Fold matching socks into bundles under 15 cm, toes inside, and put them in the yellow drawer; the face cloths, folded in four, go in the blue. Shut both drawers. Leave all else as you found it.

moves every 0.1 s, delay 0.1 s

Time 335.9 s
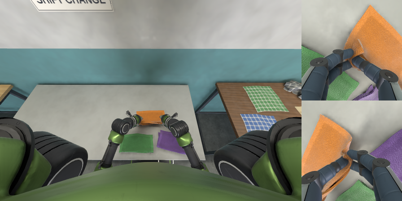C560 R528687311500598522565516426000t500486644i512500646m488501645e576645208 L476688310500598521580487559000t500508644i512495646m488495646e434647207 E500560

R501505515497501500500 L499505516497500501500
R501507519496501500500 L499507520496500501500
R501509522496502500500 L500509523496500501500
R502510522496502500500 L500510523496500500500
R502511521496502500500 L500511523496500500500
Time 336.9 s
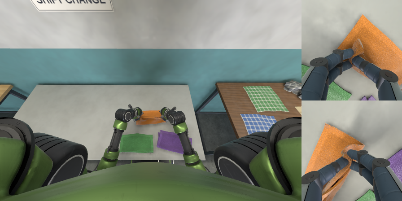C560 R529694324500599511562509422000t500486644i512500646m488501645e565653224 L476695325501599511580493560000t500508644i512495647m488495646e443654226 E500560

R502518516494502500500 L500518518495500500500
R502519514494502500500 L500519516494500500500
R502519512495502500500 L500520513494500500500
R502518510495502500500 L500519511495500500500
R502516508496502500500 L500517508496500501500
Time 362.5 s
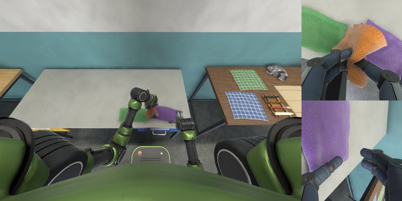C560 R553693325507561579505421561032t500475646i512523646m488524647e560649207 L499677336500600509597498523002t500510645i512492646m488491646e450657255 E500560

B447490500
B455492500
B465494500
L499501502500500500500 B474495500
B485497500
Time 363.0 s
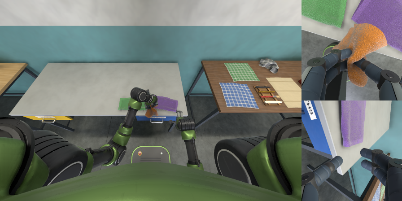C560 R553691322509561579507421561032t500475646i512523646m488524647e556648204 L499675334501600509598498521002t500510645i512492646m488491646e448655255 E500560

hold
hold
hold
hold
hold
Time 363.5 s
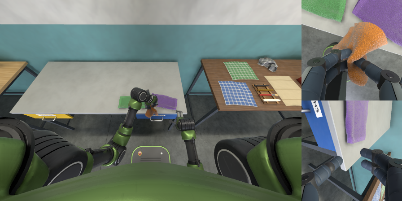C561 R552691324508562578506421561032t500475646i512523646m488524647e556647205 L498675336500600509598498522002t500510645i512492646m488491646e448655255 E500560

hold
hold
hold
hold
hold
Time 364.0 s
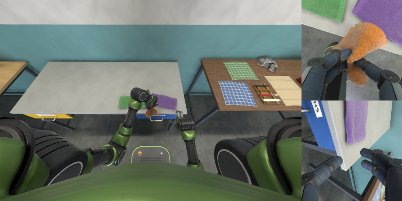C560 R552691324508562578506421561032t500475646i512523646m488524647e556647205 L498675335500600509598498522002t500510645i512492646m488491646e448655255 E500560

hold
hold
hold
hold
hold
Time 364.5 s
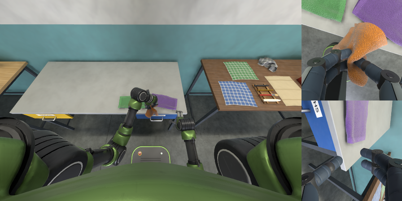C560 R552691327509562578507421561032t500475646i512523646m488524647e555648208 L498675339500600509598498521002t500510645i512492646m488491646e447655259 E500560

hold
hold
hold
hold
hold
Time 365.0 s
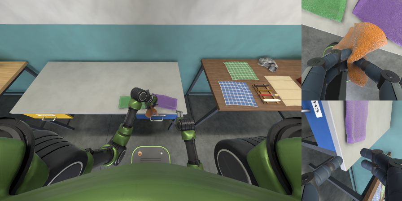C560 R552691327509562578507421561032t500475646i512523646m488524647e555648208 L498675339500600509598498520002t500510645i512492646m488491646e447655259 E500560

hold
hold
hold
hold
R496505495502500500500
R491511492503499500500
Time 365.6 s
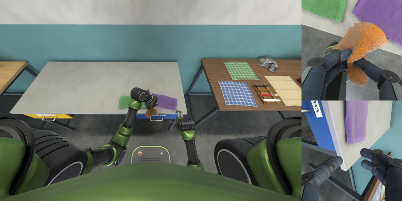C560 R551692327509561578507421561032t500475646i512523646m488524647e555647208 L498675339500600509598498520002t500510645i512492646m488491646e447655259 E500560

R485519486505498500500
R481524483507498499500
R478527481508498499500
R477529482509498500500
R476530483509497500500
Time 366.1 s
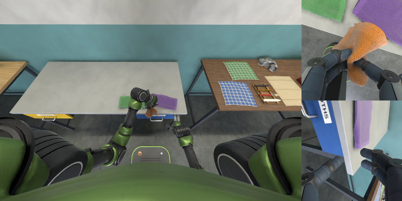C560 R545700321508555583505416554032t500475646i512523646m488524647e564644202 L498675339500600509598498520002t500510645i512492646m488491646e447655259 E500560

R476531485509497500500
R476531488509497500500
R475531490509497500500
R474531493509498500500
R473532494509498500500
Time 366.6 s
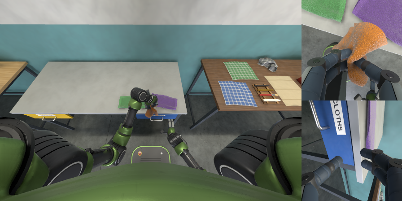C561 R537711314505545589502411545032t500475646i512523646m488524647e577643202 L498675335500600509598498522002t500510645i512492646m488491646e448655255 E500560

R473532495509498500500
R473533496509498500500
R472533496509498500500
R472533497509498500500
R473533497509498500500
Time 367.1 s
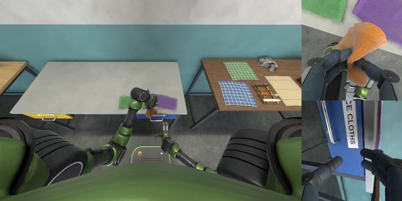C561 R527723313503534594501406534032t500475646i512523646m488524647e584646217 L498675335500600509598498522002t500510645i512492646m488491646e448655255 E500560

R474532498509498500500
R475531498509498500500
R476530500509498500500
R478527505508499500500
R480524511506499500500
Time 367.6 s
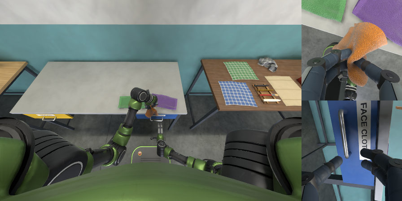C561 R518735313501522598500402522032t500475646i512523646m488524647e578652230 L498675335500600509598498522002t500510645i512492646m488491646e448655255 E500560

R483519515505500500500
R487515515
R492510511502500500500
hold
hold
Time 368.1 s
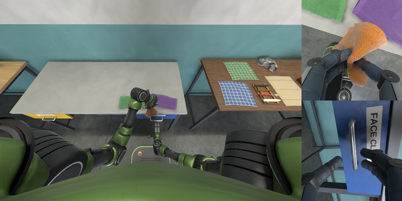C560 R511742322501516599500401516032t500475646i512523646m488524647e564655240 L498675339501600509598498521002t500510645i512492646m488491646e447655259 E500560

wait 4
R500500500
hold
R499500500
hold
R499499500
hold
hold
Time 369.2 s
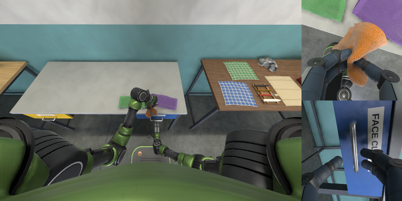C560 R511742322501516599500401516032t500475646i512523646m488524647e563655240 L498675339500600509598498520002t500510645i512492646m488491646e447655259 E500560

hold
R500500503
R500500508
R500500514
R499500518
R499500521
R499500522
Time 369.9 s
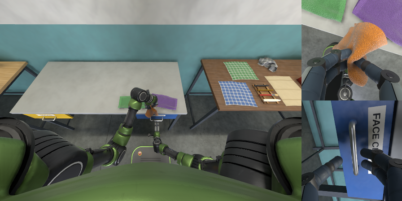C560 R511742326501516599500401516032t500475646i512523646m488524647e562655240 L498675339500600509598498521002t500510645i512492646m488491646e447655259 E500560

R500500521
R499499520
R499499517
R499500514
R500500509
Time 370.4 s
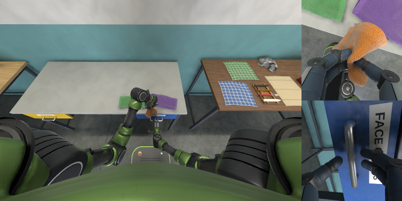C560 R511743334501516599500401516032t500475646i512523646m488524647e557656242 L498675339500600509598498521002t500510645i512492646m488491646e447655259 E500560

hold
hold
hold
hold
Rt500505500i500495500m500495500
hold
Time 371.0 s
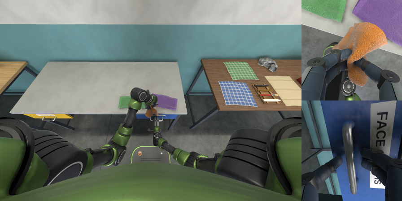C560 R511743336501516599500401516031t500476646i512523646m488523647e556656243 L498675339500600509598498520002t500510645i512492646m488491646e447655259 E500560

Rt500505500m500495500
Rt500505500i500495500m500495500
Rt500505500i500495500m500495500
Rt500505500m500495500
Rt500505500i500495500m500495500
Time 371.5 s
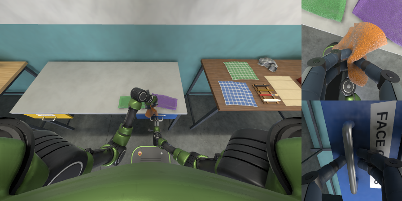C560 R511743336501516599500401516016t500483646i512516647m488516647e556656243 L498675339500600509598498521002t500510645i512492646m488491646e447655259 E500560

Rt500505500i500495500m500495500
Rt500505500i500495500m500495500
Rt500505500i500495500m500495500
Rt500505500i500495500m500495500
Rt500505500i500495500m500494500
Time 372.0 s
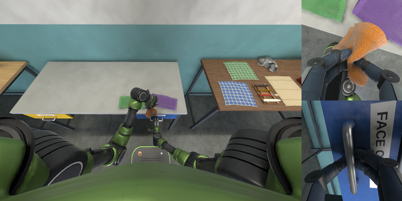C560 R511743336501516599500401516001t500491646i512509647m488509647e556656243 L498675339500600509598498521002t500510645i512492646m488491646e447655259 E500560

Rt500502500i500498500m500498500
Rt500509496i500493497m500493497
Rt500519489i500485492m500485492
Rt500528481i500477487m500477487
Rt500529480i500477487m500477487
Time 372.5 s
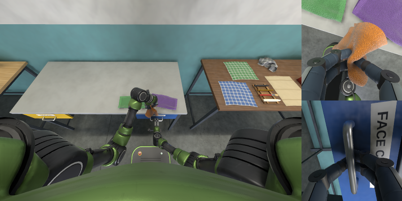C560 R511743336501516599500401516000t500496644i512502645m488502645e556656243 L498675339500600509598498521002t500510645i512492646m488491646e447655259 E500560

Ri500480488
Rt500522485i500486491m500485491
Rt500516490i500491495m500490494
Rt500510494i500496498m500495497
Rt500504498i500500499m500500499
Rt500498501i500505502m500504502
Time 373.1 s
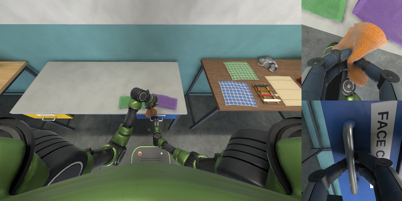C560 R511743336501516599500401516000t500496643i512502644m488502645e556656243 L498675339500600509598498520002t500510645i512492646m488491646e447655259 E500560

Rm500504502
Rt500498500m500503501
Rt500504497i500498499m500498499
Rt500517489i500488493m500488493
R500500498t500527481i500479487m500479487
R500499494t500527481i500480488m500480487
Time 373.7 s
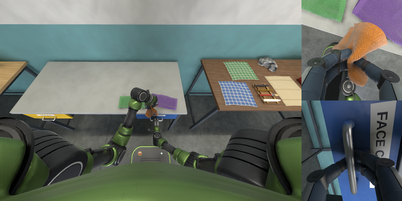C560 R511743336501516599500401516000t500495643i512503645m488503645e556656243 L498675339500600509598498520002t500510645i512492646m488491646e447655259 E500560

R499499491t500525482m500482489
R500498488t500523483i500484491m500484490
R500498486t500524483i500484490
R500498485m500483490
R499498484t500525483i500483490
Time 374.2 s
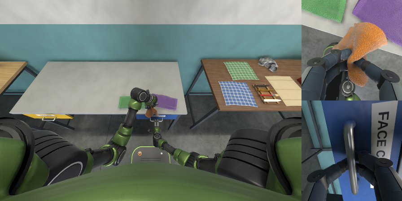C561 R516744334500516599500401516000t500498642i512500643m488500643e563657242 L503677338500600509598498522002t500510645i512492646m488491646e453656257 E500560

R500498485m500482490
R500498485499500500500
R500498485t500526483
R500498485i500482490m500482489
R500498485
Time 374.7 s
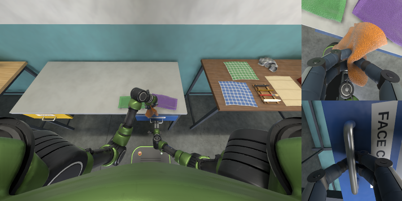C561 R516744329500516599500401516000t500498642i512500643m488499643e566657241 L503677338500600509598498522002t500510645i512492646m488491646e453656257 E500560

R499498485
R499498485t500527482
R500498485
R500498485499500500500
R500498487m500481489
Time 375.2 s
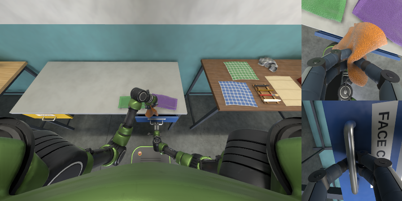C560 R511743326501516599500401516000t500498643i512500644m488500644e561655240 L498675338500600509598498521002t500510645i512492646m488491646e447655258 E500560

hold
hold
Rm500481488
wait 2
R499498492499500500500 L499499497
R499498488498500500500 L498499496500501500500
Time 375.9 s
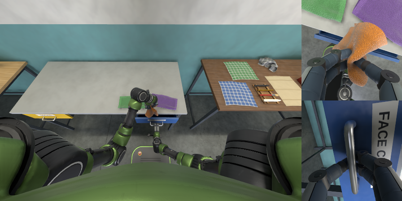C560 R511743324501517598500401517000t500498643i512500644m488500644e562655240 L498675338500600509598498521002t500510645i512492646m488491646e447655258 E500560

R499498483497500500500 L497499495499502501500
R500498479495500500500 L495499494
R500498477495500500500 L495499493498502502500t500469480
R500498476494500500500 L494500492498502502500
R499498476494500500500 L493500491498503502500
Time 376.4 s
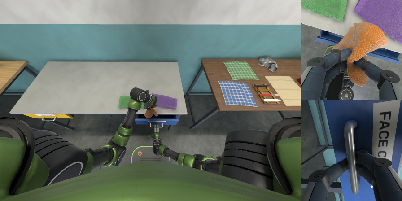C560 R511743319501522598500402522000t500498643i512500644m488500644e566655239 L496675337499600507598499519002t500510645i512492646m488491646e446655258 E500560

R500498476494500500500 L493500491
R500498476494500500500 L493500490499503501500
R500498476494500500500 L492500490499503502500
R499498475493500500500 L492500490498503502500
R499498475493500500500 L491500489498503503500
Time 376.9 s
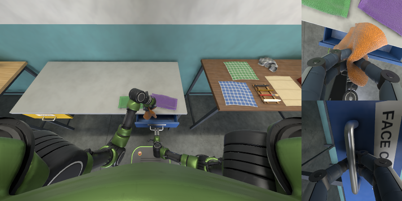C560 R511744312501529596500404529000t500498643i512500644m488500644e570654239 L494676334498600505599501515002t500510645i512492646m488491646e445655257 E500560

R499497475493500500500 L490500488498503503500
R499497476493500500500 L489501487498503503500
R499497476493500500500 L489501487498503503500
R499498476492500500500 L489502486498504503500
R499498476492500500500 L490502487499504503500
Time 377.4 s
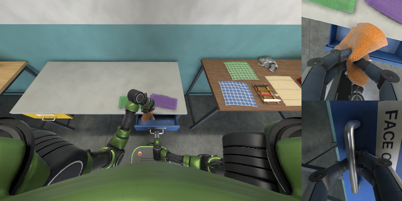C561 R511744301500537593500407537000t500498643i512500644m488500644e576653237 L491676326494600503599506513001t500510644i512492646m488491646e446656250 E500560

R499497476492500500500 L490502486499504503500
R500497476493500500500 L491502487499503504500
R500497476493500500500 L491502487499503504500
R499497476493500501500 L492502488499503504500
R499497476493500500500 L493502488499503504500
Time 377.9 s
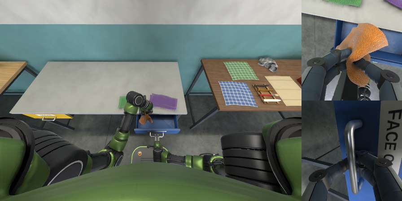C560 R510744297501546589500411546000t500498643i512500644m488500644e578652241 L486677326490599502599510507001t500510644i512492646m488491646e443656252 E500560

R499497476493500500500 L494503488499503504500
R499497476493500500500 L494503488499502505500
R499497476493500500500 L494503489499502505500
R499497475493500501500 L494503489499502505500
R499497476493500500500 L494504489499503504500
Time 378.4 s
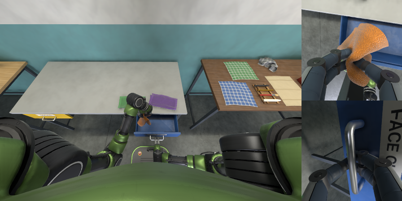C561 R511744286500553584500416553000t500498643i512500644m488500644e582651240 L485679318484599500599516505001t500510644i512492646m488491646e444656245 E500560

R499497476493500500500 L495504489499503504500
R499497477493500500500 L495504489500503504500
R499497478493500500500 L496504490500502504500
R499497480494500500500 L497503491500502503500
R499497483495500500500 L498502493500502503500
